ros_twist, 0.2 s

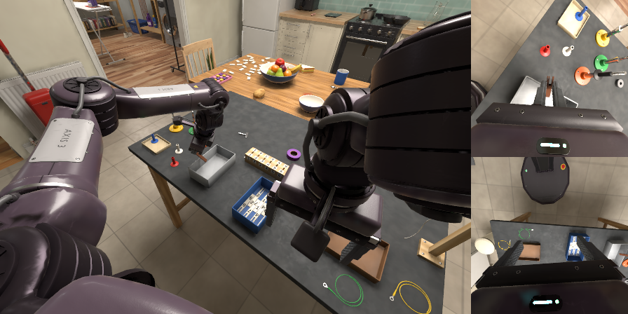R 307 18 321, 0 0 -100, 0 100 0, 110. L 549 468 115, 7 47 -88, 92 30 24, 12. Camera 127 44 635, 62 36 -70, 50 -87 0

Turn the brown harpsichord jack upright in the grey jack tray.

right_twist: {linear: {x: 0.000, y: 0.000, z: 0.000}, angular: {x: 0.00, y: 0.00, z: 0.00}}
right_gripper: {position: 0.110}
left_twist: {linear: {x: 0.018, y: -0.011, z: -0.006}, angular: {x: 0.44, y: 0.31, z: -0.48}}
left_gripper: {position: 0.007}
